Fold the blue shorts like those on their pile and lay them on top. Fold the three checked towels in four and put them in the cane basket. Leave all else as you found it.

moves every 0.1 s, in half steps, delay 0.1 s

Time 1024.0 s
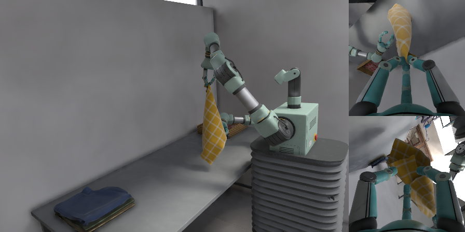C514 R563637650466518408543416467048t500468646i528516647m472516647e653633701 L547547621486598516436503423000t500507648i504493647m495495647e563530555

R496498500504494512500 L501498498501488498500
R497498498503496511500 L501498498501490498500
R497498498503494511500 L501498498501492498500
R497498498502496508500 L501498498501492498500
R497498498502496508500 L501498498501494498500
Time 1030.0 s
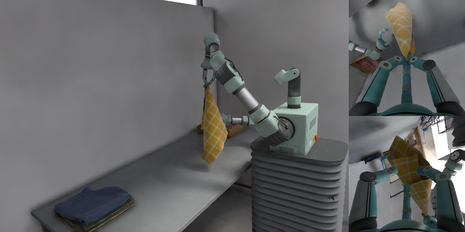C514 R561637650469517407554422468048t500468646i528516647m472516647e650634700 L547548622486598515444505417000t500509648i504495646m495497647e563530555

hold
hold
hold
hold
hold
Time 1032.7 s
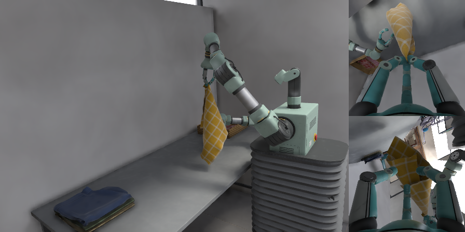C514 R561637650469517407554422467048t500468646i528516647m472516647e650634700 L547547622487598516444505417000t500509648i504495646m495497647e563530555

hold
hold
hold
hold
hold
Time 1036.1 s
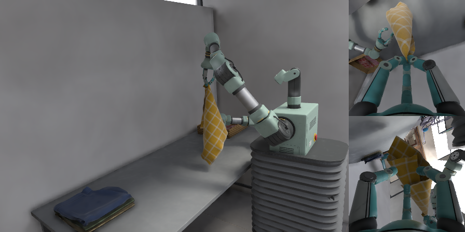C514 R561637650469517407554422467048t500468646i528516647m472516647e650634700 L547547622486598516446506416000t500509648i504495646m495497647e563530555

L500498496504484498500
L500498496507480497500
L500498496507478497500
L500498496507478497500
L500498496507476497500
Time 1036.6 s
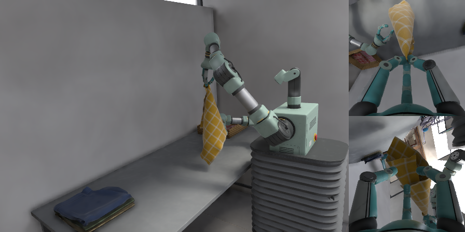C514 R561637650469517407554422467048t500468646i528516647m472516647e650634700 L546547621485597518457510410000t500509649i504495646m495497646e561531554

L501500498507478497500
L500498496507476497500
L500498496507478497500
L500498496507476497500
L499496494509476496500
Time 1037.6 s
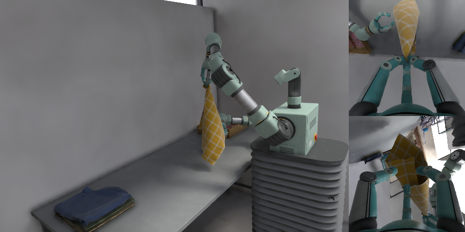C514 R561637650469517407554422467048t500468646i528516647m472516647e650634700 L546547621483596521489520403000t500509648i504494646m495497646e558533552

L502498497507476497500
L500498496507476497500
L501498494508478498500m538522459
L500500496506478499500
L500498496506478499500
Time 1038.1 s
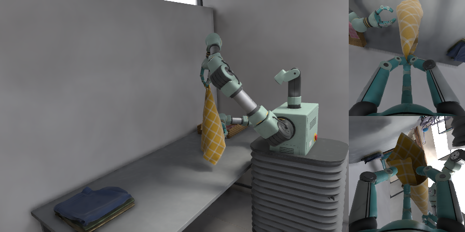C514 R561637650469517407554422467048t500468646i528516647m472516647e650634700 L546547620482596523505524403000t500509648i503495646m494497647e557533551

L499498497504480498500e491508506
L501500498503482499500
L504498498503484499500
L502498497504488500500
L502496497504490500500
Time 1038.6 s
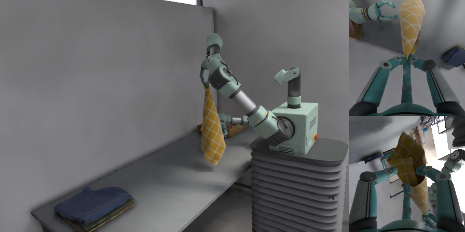C514 R561637650469517407554422468048t500468646i528516647m472516647e650633700 L545547620479595522518526405000t500509649i504495646m495497646e556534551

hold
hold
hold
L502498497t500461470
hold
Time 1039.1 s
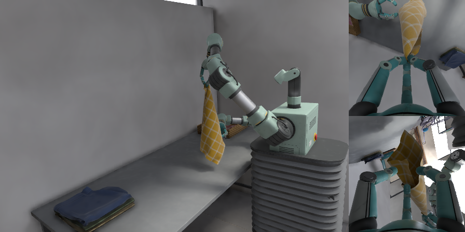C514 R561637650469517407554422467048t500468646i528516647m472516647e650633700 L545547620479595523521528406000t500509649i504495646m495497646e556534551

hold
hold
hold
hold
Li463524460
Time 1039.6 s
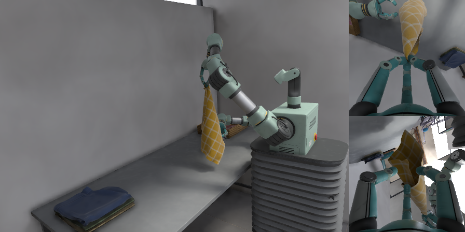C514 R561637650469517407554422468048t500468646i528516647m472516647e650633700 L545547620479595523521528406000t500509649i504495646m495498646e556534551

hold
hold
hold
hold
hold
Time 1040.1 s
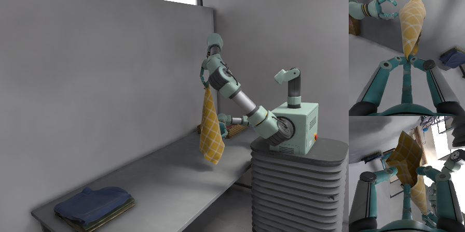C514 R561637650469517407554422467048t500468646i528516647m472516647e650633700 L545547620479595523521528406000t500509649i504495646m495498646e556534551

hold
hold
hold
hold
hold
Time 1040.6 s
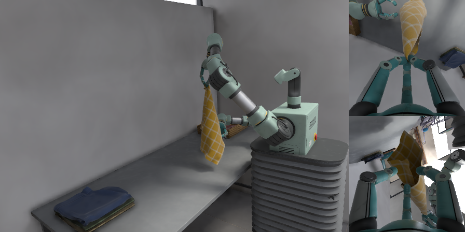C514 R561637650469517407554422467048t500468646i528516647m472516647e650633700 L545547620479595523521528406000t500509649i504495646m495498646e556534551

hold
hold
hold
hold
hold
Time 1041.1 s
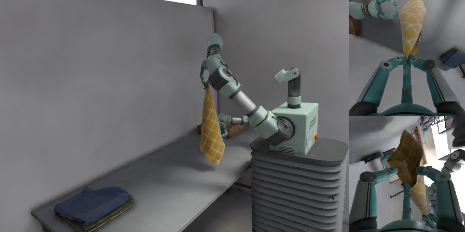C514 R561637650469517407554422467048t500468646i528516647m472516647e650633700 L545547620479595523521528406000t500509649i504495646m495498646e556534551

hold
hold
hold
hold
hold
hold
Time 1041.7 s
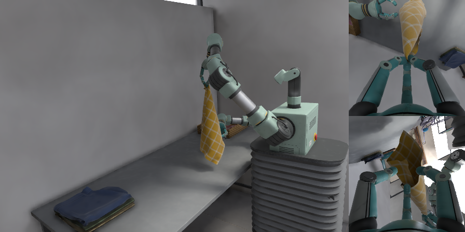C514 R561637650469517407554422467048t500468646i528516647m472516647e650633700 L545547620479595523521528406000t500509649i504495646m495498646e556534551

hold
hold
hold
hold
hold
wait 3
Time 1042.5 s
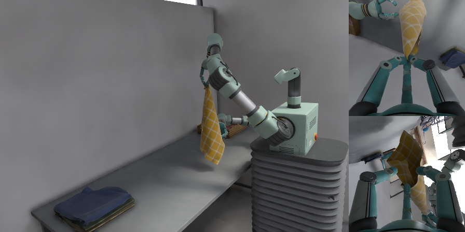C514 R561637650469517407554422467048t500468646i528516647m472516647e650633700 L545547620479595523521528406000t500509649i504495646m495498646e556534551

hold
R500498493
R499500487500502500500
R495502478497506501500
R493504470496508502500
R491504466496510502500
R489504465496510502500
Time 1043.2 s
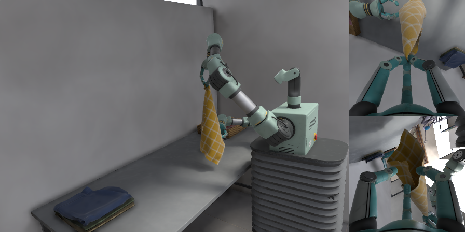C514 R560638646465516408553422467048t500468646i528516647m472516647e651636699 L545547620479595523521528406000t500509649i504495646m495498646e556534551

R490504463494510501500
R490504463494510501500
R490504463494510501500
R491504466496510502500
R492502471496510502500
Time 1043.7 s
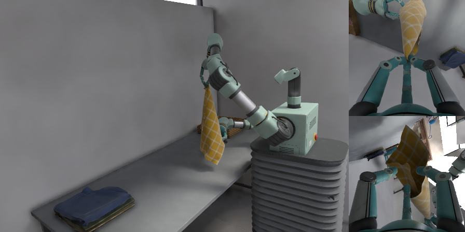C514 R557639639459512410552422466048t500468646i528516647m472516647e651641697 L545547620479595523521528406000t500509649i504495646m495498646e556534551

R493502477
hold
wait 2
R502498497
hold
hold
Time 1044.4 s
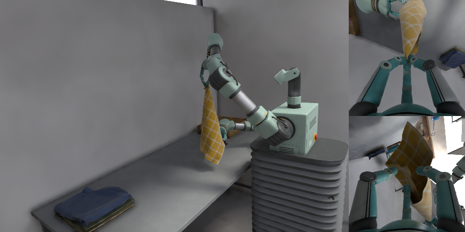C514 R556640637456511411551422465048t500468646i528516647m472516647e651643696 L545547620479595523521528406000t500509649i504495646m495498646e556534551

R499498494
R495498492500502500500
R491496485
R487496480500504500500
R484496476
R483496475
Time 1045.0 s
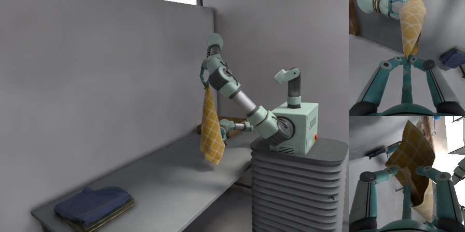C514 R554640635455511411551421465048t500468646i528516647m472516647e650643696 L545547620479595523521528406000t500509649i504495646m495498646e556534551

R482496477502502501500
R482496477503504499500
R483496478
R484496476
R487496480500502500500
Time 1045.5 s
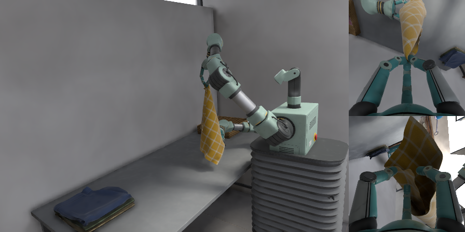C514 R550640630453512412550422463048t500468646i528516647m472516647e646643694 L545547620479595523521528406000t500509649i504495646m495498646e556534551

R489496484500502500500
hold
hold
hold
hold
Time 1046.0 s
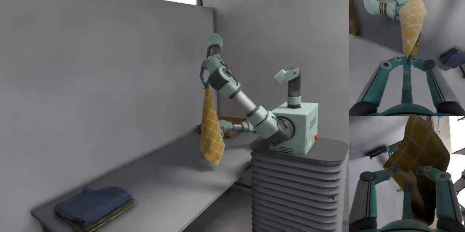C514 R548640628453512413550422462048t500468646i528516647m472516647e645643693 L545547620479595523521528406000t500509649i504495646m495498646e556534551

Rt500505500i496497500m504497500
R502498497
R503498495t500505500i495498500m504497500
Rt500505500i495498500m505497500
R506498494t500505500i495498500m505497500
Rt500505500i496497500m505497500
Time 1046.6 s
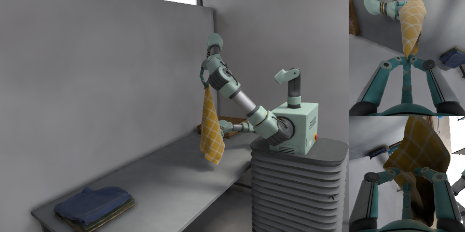C514 R549640627453512413550422462032t500476646i521512647m479512647e645643693 L545547620479595523521528406000t500509649i504495646m495498646e556534551

R505498496t500505500i496497500m505497500
R505496496t500505500i496497500m505497500
Rt500505500i495497500m505497500
R505498496t500505500i495497500m505497500
Rt500505500i495497500m505497500
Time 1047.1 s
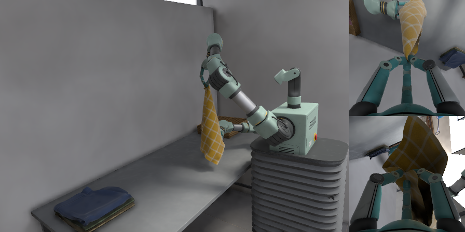C514 R549640627453512413550422462017t500484646i515508647m486508647e645643693 L545547620479595523521528406000t500509649i504495646m495498646e556534551

R502498497t500505500i495497500m505497500
Rt500505500i495497500m505497500
Rt500505500i495497499m505497499
Rt500505500i495497499m506497499
Rt500505500i494497499m506497499
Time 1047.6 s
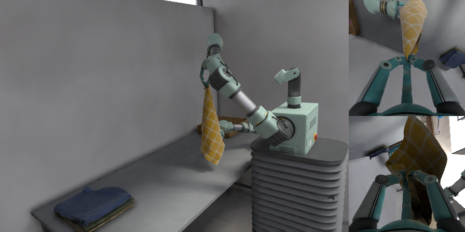C514 R549640627453512413550422462004t500490647i510506648m492504647e645643693 L545547620479595523521528406000t500509649i504495646m495498646e556534551

Rt500506499
Rt500507499i498498498m507497499
Rt500508499m507497499
Rt500509495i486490492m512494493
Rt500522485i469481478m528484477
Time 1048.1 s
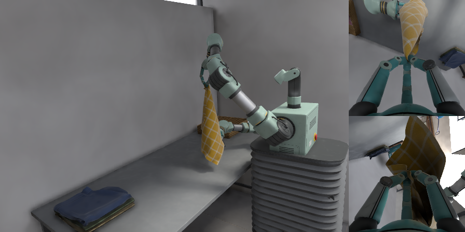C514 R549640627453512413550422462001t500494649i510507649m494504649e645643693 L545547620479595523521528406000t500509649i504495646m495498646e556534551

Rt500533474i458474461m539477459
Rt500536471i456474455m541478454
Rm540478455
hold
hold
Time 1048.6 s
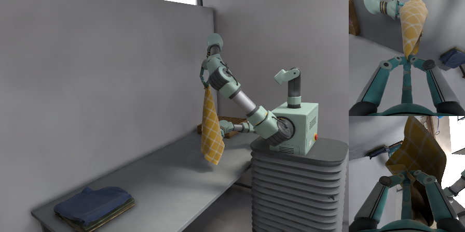C514 R549640627453512413550422462000t500493648i509506648m495502648e645643693 L545547620479595523521528406000t500509649i504495646m495498646e556534551

hold
hold
hold
hold
hold
hold
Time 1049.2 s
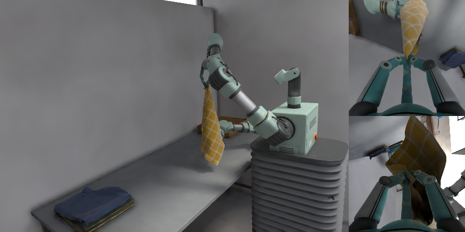C514 R549640627453512413550422462000t500493648i509506648m495502648e645643693 L545547620479595523521528406000t500509649i504495646m495498646e556534551

hold
hold
hold
hold
hold
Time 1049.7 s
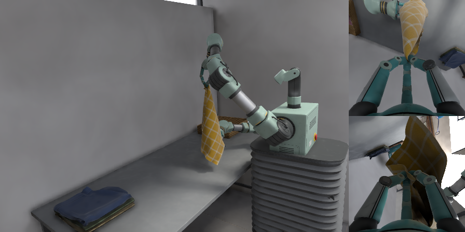C514 R549640627453512413550422462000t500493648i509506648m495502648e645643693 L545547620479595523521528406000t500509649i504495646m495498646e556534551

hold
hold
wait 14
L503498499500502500500
L503498499500504500500
R504496500503500499500 L504498498497508501500
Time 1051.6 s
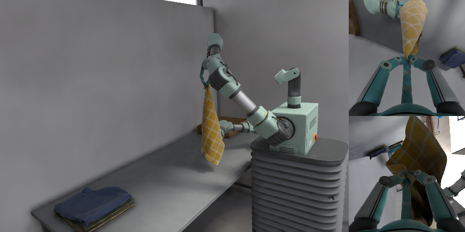C514 R549640627453512413550422462000t500493648i509506648m495502648e645643693 L545547620479595523520528406000t500509649i504495646m495498646e556534551

L504498498497510501500
L504496498496512502500
R504498500503500499500 L504496498499512502500
R503498502 L504498498498514503500
R505498503504498500500 L504498498498516503500
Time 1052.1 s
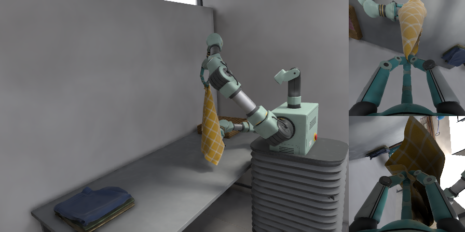C514 R550640627453514413549422461000t500493648i509506648m495502648e645642694 L546547620480595523513526404000t500509649i504495646m495498646e556534550

R504496505504498500500 L504498498495518504500
R504496505504498500500 L506498499495520504500
R504496505504498500500 L506498499495520504500
R504496505506498499500 L506498499495522504500
R504496505506498499500 L506498499495524504500
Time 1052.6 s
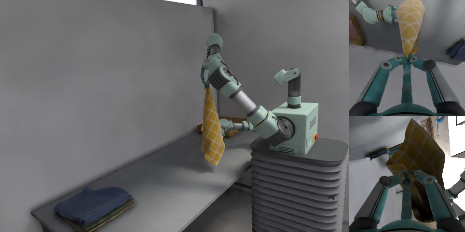C514 R550640628454516413550423460000t500493648i509506648m495502648e645641695 L546547620480595523499523403000t500509649i504495646m495498646e556534550

R503496507506498499500 L506498499495528504500
R505496508507498500500 L508500498492528505500
R504494509 L508500498492530505500
R504494509507498500500 L508500498494530506500
R504494509507498500500 L508498498494530506500
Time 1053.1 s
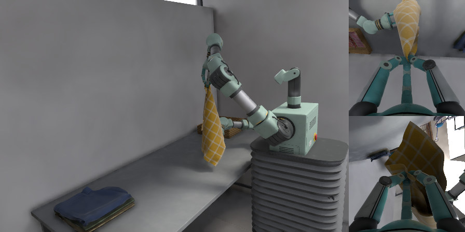C514 R551639630455520413550425457000t500493648i509506648m495502648e645638696 L547548620482596522479519404000t500509649i504495646m495497646e557533550

R504494509507498500500 L507500497494530506500
R504494509507498500500 L507500497492530505500
R504494509506498499500 L508500498492530505500
R503494511506498499500 L508500498492530505500
R503494511506498499500 L510500499494530506500
